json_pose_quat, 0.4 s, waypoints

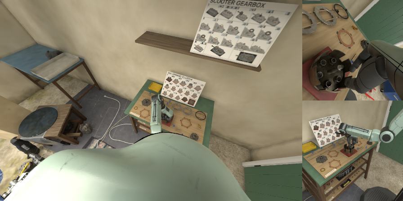R 505 68 103, -19 1 -98, 15 -99 -3, 9, tips 20 37 149, 21 76 151, 8 52 90, -13 48 80. Base. Camera 52 19 986, 53 25 -81, 43 -90 0
{"arm": {"position": [0.505, 0.068, 0.103], "rotation": [0.010, -0.992, -0.076, 0.097], "gripper": 0.009, "thumb": [0.020, 0.037, 0.149], "index": [0.021, 0.076, 0.151], "middle": [0.008, 0.052, 0.090], "ring": [-0.013, 0.048, 0.080]}, "base": [0.000, 0.000, 0.000]}

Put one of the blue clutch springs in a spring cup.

{"arm": {"position": [0.501, 0.036, 0.119], "rotation": [-0.036, -0.972, -0.168, 0.158], "thumb": [0.020, 0.036, 0.149], "middle": [0.007, 0.052, 0.089], "ring": [-0.013, 0.048, 0.079]}}
